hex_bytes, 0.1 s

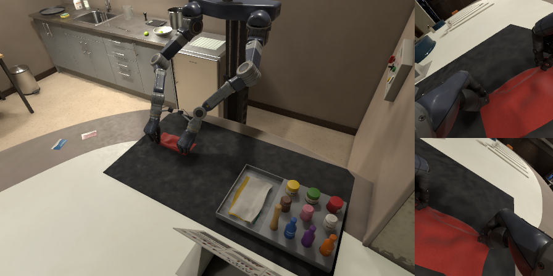R -317 973 1060, 14 99 -8, -51 0 -86, 0, tips 15 39 126, 16 52 126, 6 44 65, -10 41 58, -22 41 53. L -174 973 977, -16 98 9, 54 1 84, 0, tips 14 -42 125, 17 -50 125, 7 -44 66, -9 -40 59, -21 -39 53. Base. Camera 989, -3 67 74, 100 4 0

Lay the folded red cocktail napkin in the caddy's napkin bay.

8027FF7F17F08137FDFFF80080080080080080080080D80180080080080080080080C8087E9800800800FFF8008008008008008008008007F3800800800800800800800800800
